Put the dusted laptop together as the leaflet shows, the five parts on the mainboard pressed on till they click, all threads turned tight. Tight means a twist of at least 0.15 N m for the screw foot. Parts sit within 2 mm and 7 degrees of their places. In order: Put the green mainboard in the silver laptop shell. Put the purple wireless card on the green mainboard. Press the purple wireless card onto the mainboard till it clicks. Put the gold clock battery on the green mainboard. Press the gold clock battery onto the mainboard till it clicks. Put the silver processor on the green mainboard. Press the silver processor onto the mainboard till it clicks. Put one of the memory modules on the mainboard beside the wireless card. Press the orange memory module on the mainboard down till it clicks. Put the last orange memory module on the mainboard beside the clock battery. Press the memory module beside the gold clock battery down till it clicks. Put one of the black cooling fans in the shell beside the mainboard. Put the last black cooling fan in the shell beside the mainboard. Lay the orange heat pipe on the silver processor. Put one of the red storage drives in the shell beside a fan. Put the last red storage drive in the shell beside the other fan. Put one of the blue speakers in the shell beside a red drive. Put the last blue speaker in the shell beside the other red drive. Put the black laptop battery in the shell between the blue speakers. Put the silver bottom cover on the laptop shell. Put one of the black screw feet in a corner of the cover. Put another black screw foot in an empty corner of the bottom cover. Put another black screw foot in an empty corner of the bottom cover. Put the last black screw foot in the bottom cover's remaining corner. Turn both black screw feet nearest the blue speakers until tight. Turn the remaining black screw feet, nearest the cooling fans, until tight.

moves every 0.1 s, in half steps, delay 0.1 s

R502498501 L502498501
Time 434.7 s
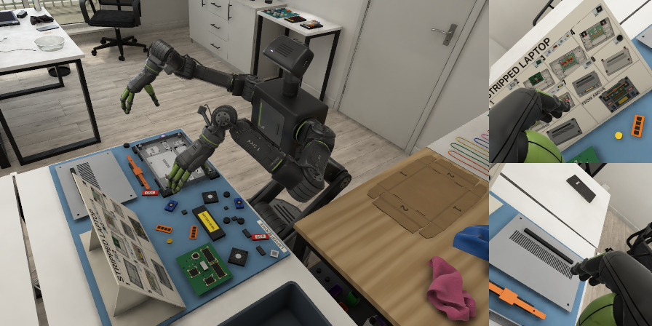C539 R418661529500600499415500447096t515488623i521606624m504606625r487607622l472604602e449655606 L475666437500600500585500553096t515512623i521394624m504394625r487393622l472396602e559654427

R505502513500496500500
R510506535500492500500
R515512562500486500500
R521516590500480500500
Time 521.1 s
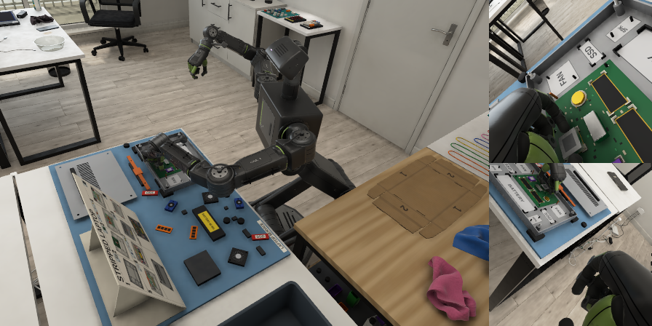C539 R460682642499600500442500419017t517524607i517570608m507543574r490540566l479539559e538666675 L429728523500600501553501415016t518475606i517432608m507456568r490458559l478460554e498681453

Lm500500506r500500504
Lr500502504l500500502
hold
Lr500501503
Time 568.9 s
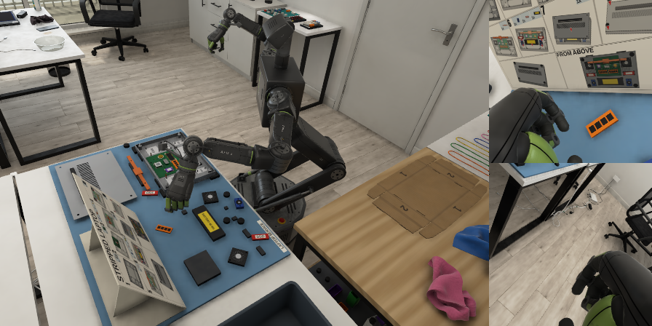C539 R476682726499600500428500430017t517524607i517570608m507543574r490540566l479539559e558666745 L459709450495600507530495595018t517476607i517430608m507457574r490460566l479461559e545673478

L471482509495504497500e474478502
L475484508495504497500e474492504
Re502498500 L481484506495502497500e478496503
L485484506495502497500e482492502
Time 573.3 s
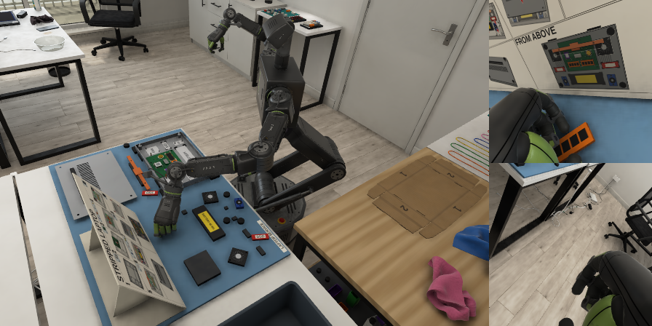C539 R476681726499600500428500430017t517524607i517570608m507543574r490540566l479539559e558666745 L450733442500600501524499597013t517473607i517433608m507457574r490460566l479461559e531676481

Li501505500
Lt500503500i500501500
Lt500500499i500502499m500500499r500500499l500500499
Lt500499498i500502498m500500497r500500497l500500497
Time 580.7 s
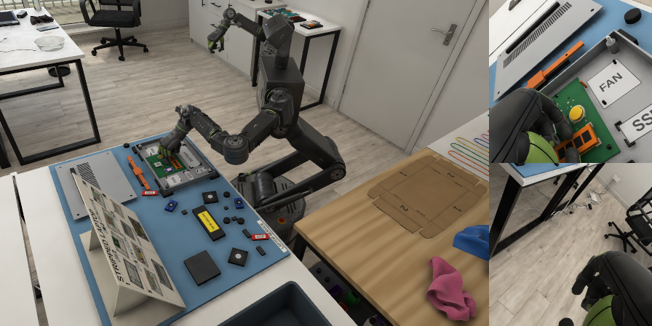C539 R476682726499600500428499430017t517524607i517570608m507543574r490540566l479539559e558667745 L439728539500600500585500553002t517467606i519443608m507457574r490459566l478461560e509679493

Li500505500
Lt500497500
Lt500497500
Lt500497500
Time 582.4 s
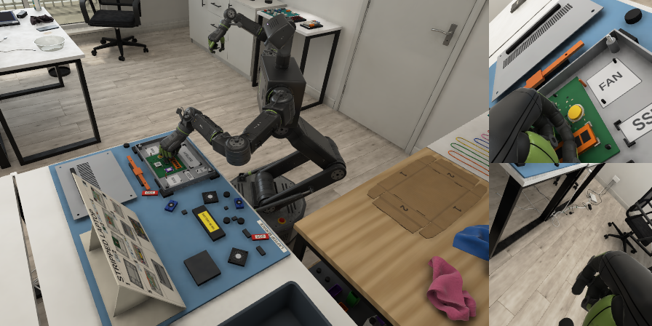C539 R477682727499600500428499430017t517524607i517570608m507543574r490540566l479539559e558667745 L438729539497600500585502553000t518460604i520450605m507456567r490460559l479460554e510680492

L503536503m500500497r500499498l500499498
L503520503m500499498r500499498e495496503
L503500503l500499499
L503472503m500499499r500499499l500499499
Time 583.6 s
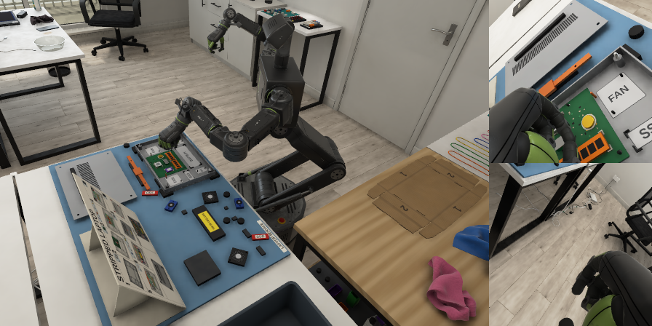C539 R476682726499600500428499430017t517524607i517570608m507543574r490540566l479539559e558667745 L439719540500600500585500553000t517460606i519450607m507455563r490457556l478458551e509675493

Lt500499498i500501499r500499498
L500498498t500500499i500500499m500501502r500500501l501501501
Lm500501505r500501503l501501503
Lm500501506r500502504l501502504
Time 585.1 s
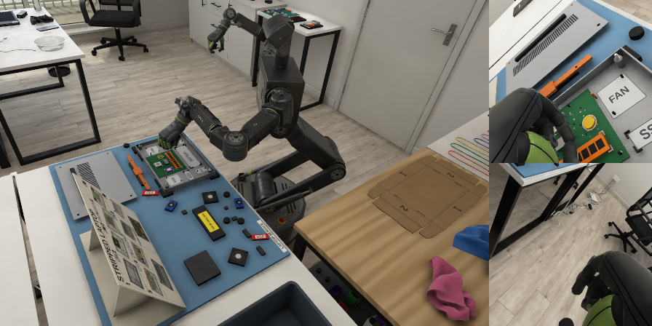C539 R476682726499600500428499430017t517524607i517570608m507543574r490540566l479539559e558667745 L439718540500600500585500553000t517461606i519449607m507456568r490458560l478460555e509675493

Lt497539517i502456516m497465553l501501502
Lt498541509i503461505m499444546l500501504
Lt500526502i506475498m501445523r500500502l500501504
Lt500514498i504488497r500500502l500500502
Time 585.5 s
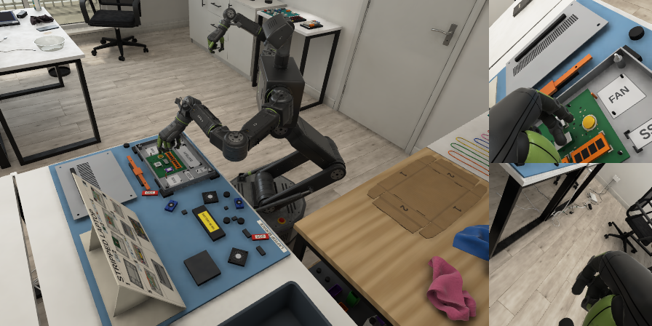C539 R476682726499600500428499430017t517524607i517570608m507543574r490540566l479539559e558667745 L439718540500600500585500553079t515503625i520402626m504417625r490458562l479461558e509675493

Lt499506498m502485499r500500502l500500501
Lt499503499i501499500
Lr500501501
L503488495502498500500t500488501i500512501m500512500r500501502
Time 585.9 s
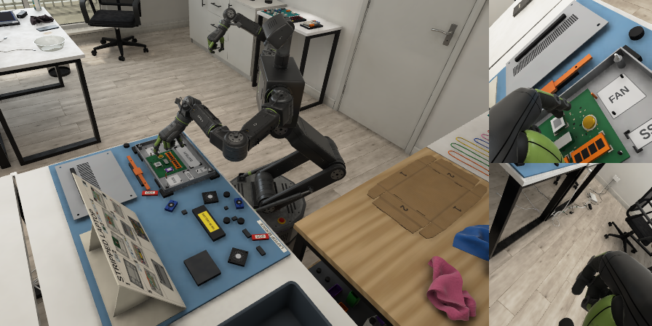C539 R476682726499600500428499430017t517524607i517570608m507543574r490540566l479539559e558667745 L439718540500600500585500553096t515512623i523393624m506394625r490458564l478461559e509675493

L508464490502494500500t500489501i500512501m500512500
L524454472500482500500t500486501i500512500m500512500
L550464441500464500500t500489500i500510500m500511500
L569480418500448500500t500495500i500502500m500503500r500500499
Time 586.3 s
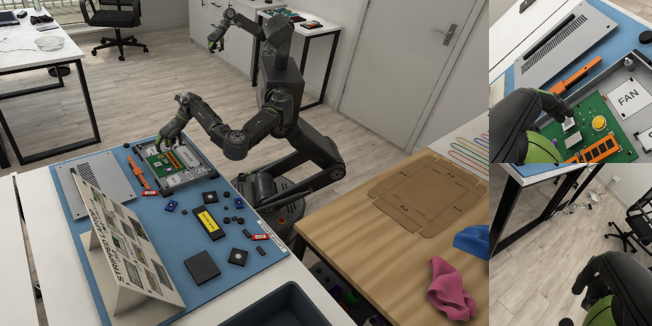C539 R476682726499600500428500430017t517524607i517570608m507543574r490540566l479539559e558667745 L441712537500600500581500558079t515500624i523407625m506406625r490459566l478461559e510673492

L579492408500442500500t500496500i500504500m500504500r500501500
L582498405500440500500t500497500
L582500403500438498500t500492500i500504500m500504500r500500499l501500499e569490470
L580500403500438498500t500498500i500501500m500501500r500499500l501500500
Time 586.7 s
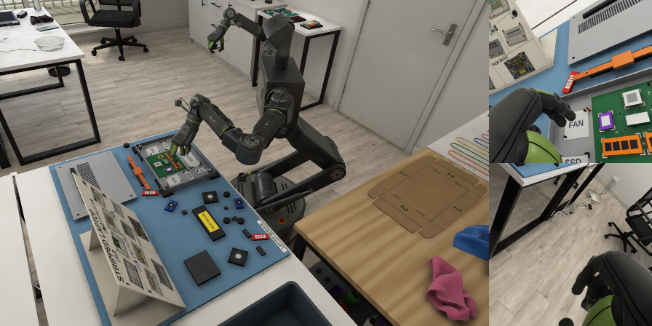C539 R476682726499600500428499430017t517524607i517570608m507543574r490540566l479539559e558667745 L457709518499600501551500586067t515493625i523412625m506411625r490460566l478461559e523672484

Re500500498 L581500405500438498500t500495500i500503500m500504500r500499499l500500499e573482477
L574500413500444498500t500503500i501500500m500501500r500500501l500500501
L561500426500454500500
L551502439500460498500i500499500
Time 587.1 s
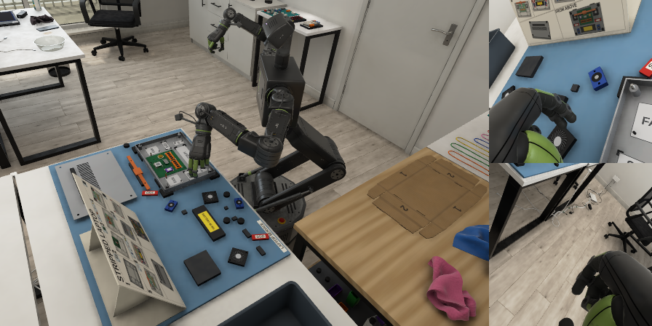C539 R476681726499600500428499430017t517524607i517570608m507543574r490540566l479539559e558667745 L474709498499600501509499600059t515489625i524415625m506415625r490459565l479461559e538669479

L548514443500462498500
L543544447500466500500
L535566457500474498500
L519562475500486498500
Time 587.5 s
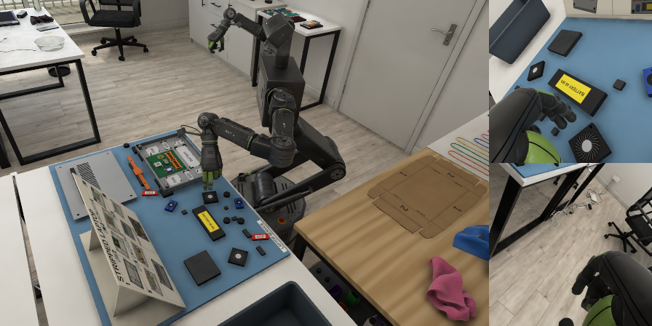C539 R476682726499600500428499430017t517524607i517570608m507543574r490540566l479539559e558667745 L484714485499600501481499598063t515492625i524414625m506414625r490460566l479461560e549667478

L506544492
L500522498
hold
hold
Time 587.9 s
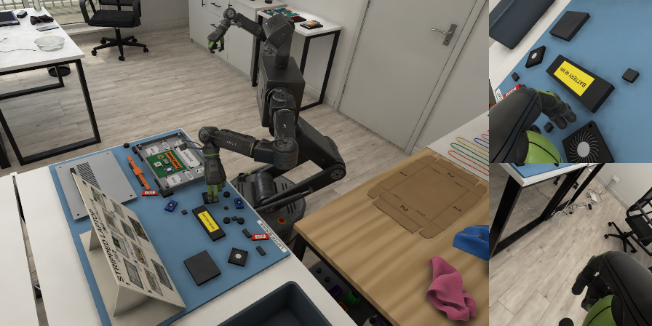C539 R476681726499600500428499430017t517524607i517570608m507543574r490540566l479539559e558667745 L487724482500600501474499597063t515492625i524414625m506414625r490460566l479461560e551668477

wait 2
L498498500
L496498501
L496498501
hold
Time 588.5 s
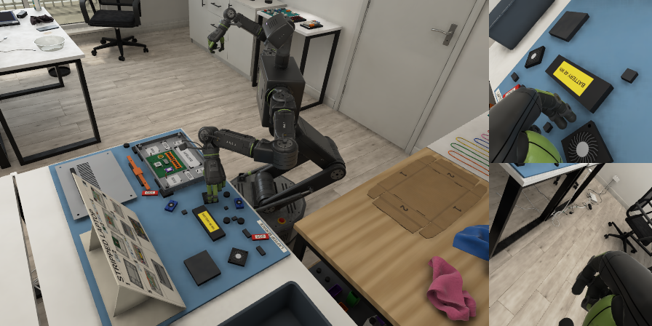C539 R476681726499600500428499430017t517524607i517570608m507543574r490540566l479539559e558667745 L487724482500600501475499597063t515492625i524414625m506414625r490460566l479461560e550668478

hold
L500510498
L501520498
L502524500
L500520500498498500500
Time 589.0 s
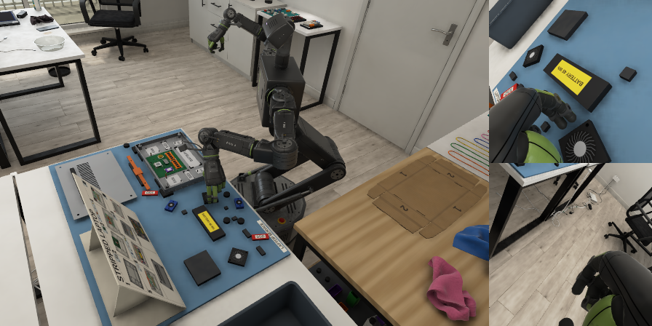C539 R476681726499600500428499430017t517524607i517570608m507543574r490540566l479539559e558667745 L487726482500600501474499597063t515492625i524414625m506414625r490460566l479461560e550669478

L498510500
L500502500500500500500
L500500500
hold
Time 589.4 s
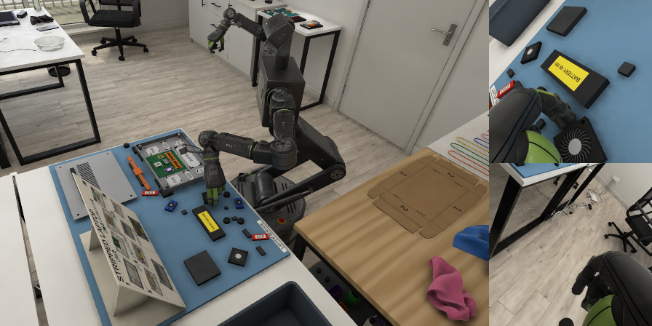C539 R476681726499600500428499430017t517524607i517570608m507543574r490540566l479539559e558667745 L487728482500600500474500597063t515492625i524414625m506414625r490460566l479461560e550669478

hold
hold
L500502498
hold
L500502500m500499500
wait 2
Lt500495500i500505500m500505500
hold
Li500505500
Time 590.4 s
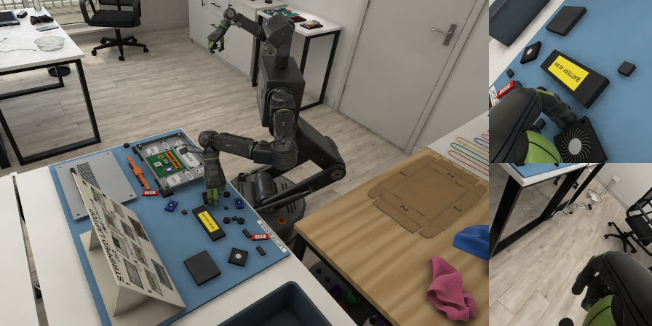C539 R476681726499600500428499430017t517524607i517570608m507543574r490540566l479539559e558667745 L487728482500600500474500597060t515491625i524416625m507415625r490460566l479461560e550669478

Lt500496500i500505500m500505500
Lt500496500i500505500m500505500
Lt500496500i500505500m500505500
Lt500501500i500499500m500505500
Lt500496500i500501500m500501500r500500499
Lt500491499i500503499m500503499r500500497l500500498
Lt500487499i499506499m499505499l501500497
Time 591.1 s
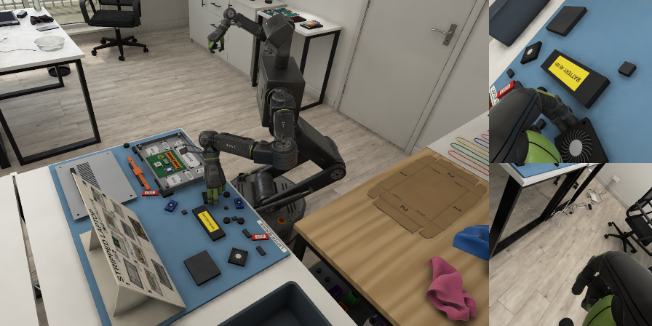C539 R477681726499600500428499430017t517524607i517570608m507543574r490540566l479539559e558667745 L487728482500600500474500597054t515490625i524420626m507421625r490460566l479461560e550669478

L498498500r500500497
L500490498t501487499i499506500m500506499r500500497l501499497
L498476499i500507500r500500497
L498462500r500500497l500500498
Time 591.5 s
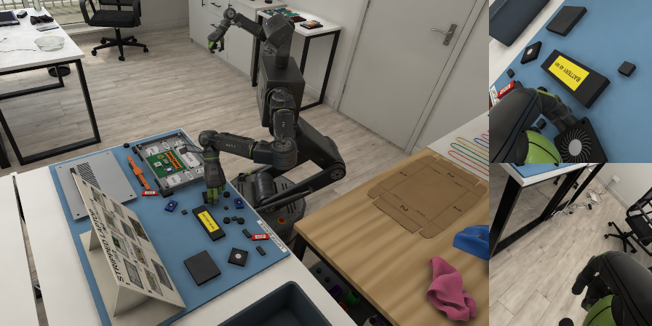C539 R476681726499600500428500430017t517524607i517570608m507543574r490540566l479539559e558667745 L487728482500600500474500597052t515488624i523421625m506421625r490460562l479461556e550669478

L496448501500502500500r500500497l500500498
L493436504500506500500
L480440511500518500500r500499497l500499498
L461458519500534500500
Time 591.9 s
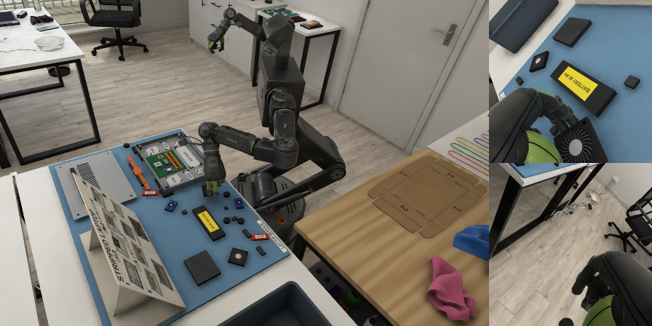C539 R476681726499600500428500430017t517524607i517570608m507543574r490540566l479539559e558667745 L486717482500600500476500597052t515488624i524421626m507421625r491460559l479460554e551668478

L447478527500548500500
L439492531500554500500r499499499l500499498
L440500533500554500500
L440500533500554500500
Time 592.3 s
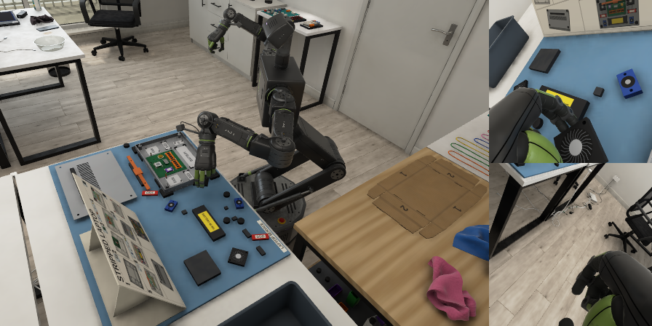C539 R476681726499600500428500430017t517524607i517570608m507543574r490540566l479539559e558667745 L476711488500600500508500600052t515488624i524421626m507421625r490459557l479459552e546667478

L439500531500556500500r500498499
L439500531500556502500
Re500502500 L439500531500556502500e484492502
L439498531500554500500
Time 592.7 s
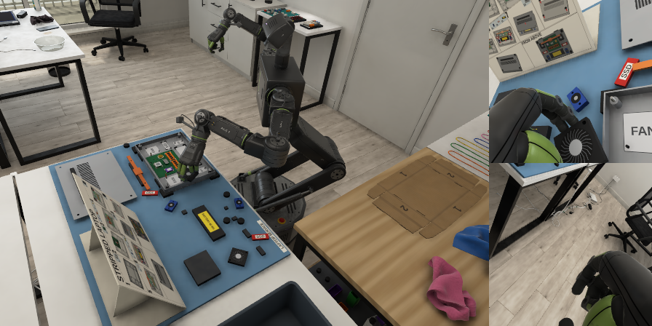C539 R476681726499600500428500430017t517524607i517570608m507543574r490540566l479539559e558667745 L463711495500600500548500588052t515488624i524421626m507421625r490457556l478459551e542667478

L441506530500552500500
L449524526502548501500
L461534519502536501500
L479540509500518502500
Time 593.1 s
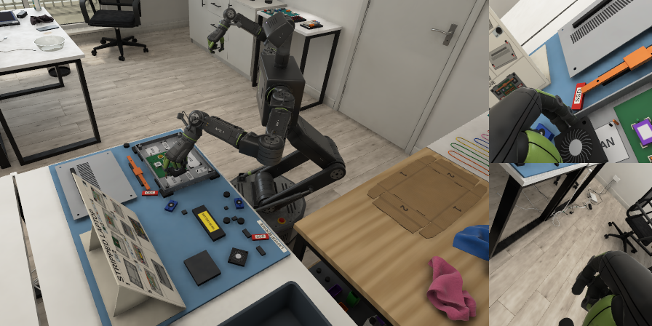C539 R476682726499600500428500430017t517524607i517570608m507543574r490540566l479539559e558667745 L451713502501600500578500563052t515488624i524421626m507421625r490457556l478459551e538667479

L494532501500506502500
L500516500
L500502500500500500500
hold
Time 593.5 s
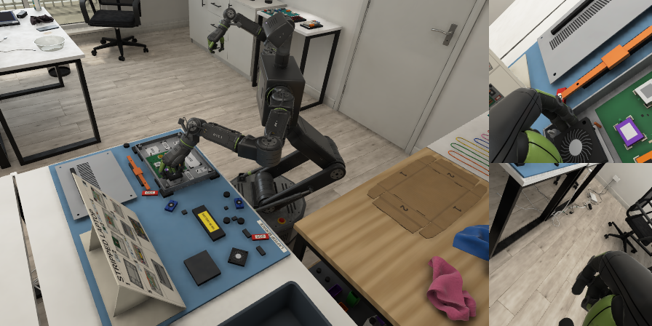C539 R476682726499600500428500430017t517524607i517570608m507543574r490540566l479539559e558667745 L448720503500600500583500556052t515488624i524421626m507421625r490457556l478459551e537668479

hold
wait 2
L501498498
hold
hold
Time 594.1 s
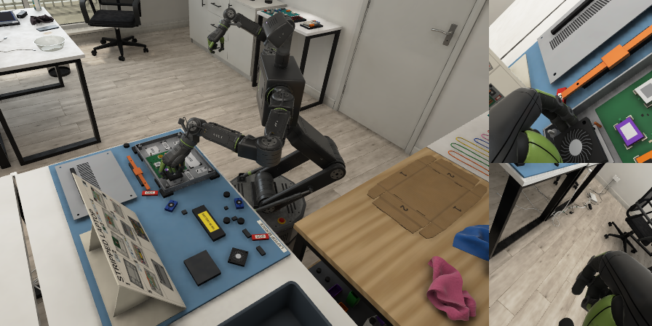C539 R476682726499600500428500430017t517524607i517570608m507543574r490540566l479539559e558667745 L448720503500600500583500556052t515488624i524421626m507421625r490457556l478459551e537668479

hold
Re494512501 L498512499e498514500
L497522497500498500500
L497518497
hold
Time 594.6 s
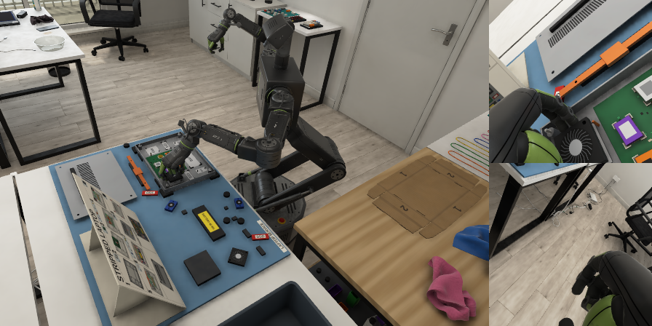C539 R476682726499600500428500430017t517524607i517570608m507543574r490540566l479539559e557668745 L448722503500600500583500556052t515488624i524421626m507421625r490457556l478459551e537670480

hold
hold
L502504501
L502510501
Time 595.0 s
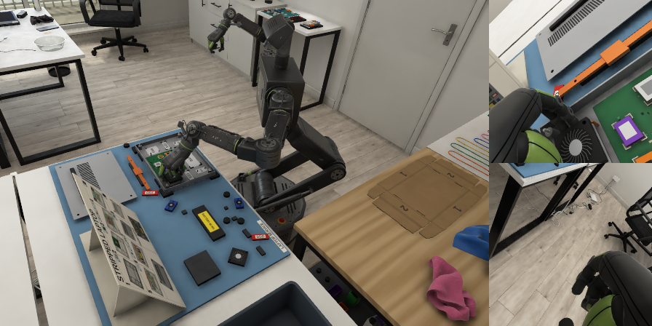C539 R476681726499600500428499430017t517524607i517570608m507543574r490540566l479539559e557668745 L448723503500600500583500557052t515488624i524421626m507421625r490457556l478459551e537670480

L500514500
L500514498
L500510500t502488499m499506499
hold
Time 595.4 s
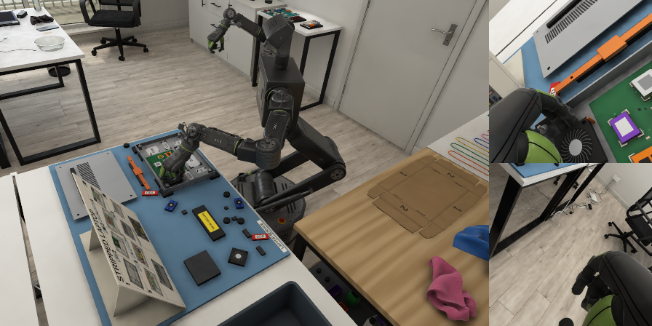C539 R476682726499600500428500430017t517524607i517570608m507543574r490540566l479539559e557668745 L448726503500600500583500556052t515488624i524421626m507421625r490457556l478459551e537671480

hold
Lt501494500i500503500m500503500
Lt499500500i501500500m501500500
Lt500502500i500498500m500498500
Lt500504500i500496500m500496500
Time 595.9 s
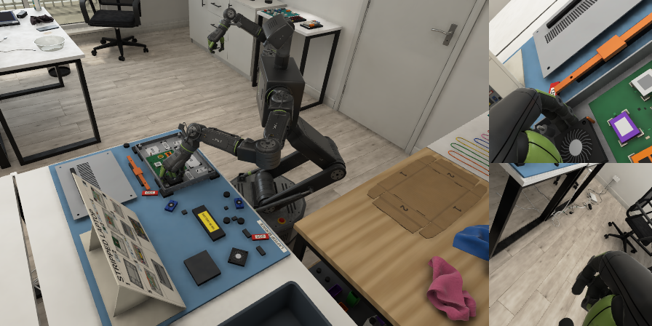C539 R476682726499600500428499430017t517524607i517570608m507543574r490540566l479539559e557668745 L448726503500600500583500556053t515489625i524421626m507420625r490457556l478459551e537671480

hold
Lt500502500i500497500m500497500
hold
Lt500499500i500498500m500498500
L500488498
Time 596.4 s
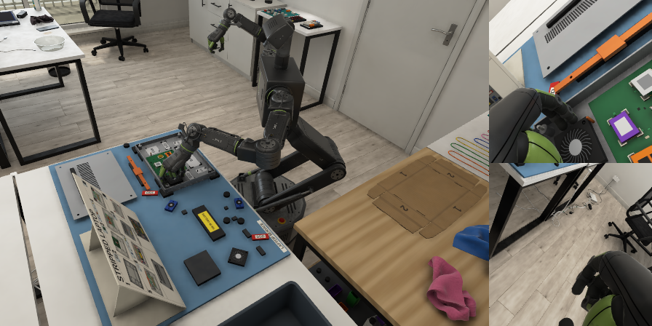C539 R476682726499600500428499430017t517524607i517570608m507543574r490540566l479539559e557668745 L448726503500600500583500556060t515492625i524418626m506417625r490457556l478459551e537671480

L500466498
L504442493i500498500r500501502l500502502
L512424483500498500500i500499500r500502506l500502505
L531432458500490500500r500501504l500501504
